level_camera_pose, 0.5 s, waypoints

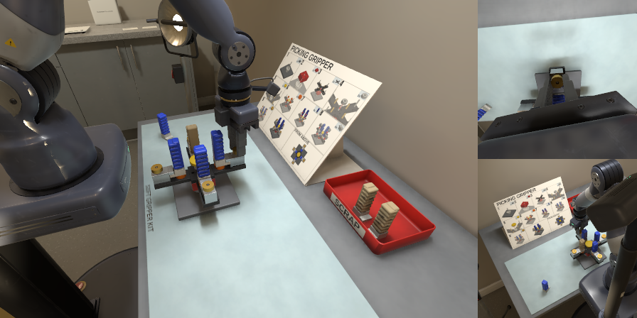R -12 337 489, 1 100 0, 52 0 -86, 23. Base. Camera 466, -2 61 80, 100 3 0
R497584372501600500552500414023 B500500500

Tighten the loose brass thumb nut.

R497584372501600500560500420033
